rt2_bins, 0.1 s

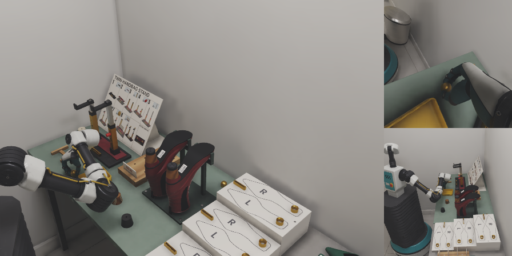R 442 -314 19, 0 0 -100, 52 86 0, 19, tips 16 29 124, 23 62 125, 7 63 125, -10 41 58, -21 40 53. Base. Camera -993 -502 1076, 83 -21 -52, -25 -97 0

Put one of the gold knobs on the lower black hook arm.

0 130 128 141 127 128 126 245 128 128 128 128 128 128 128 128 128 128 128 128 128 128 127 128 128 128
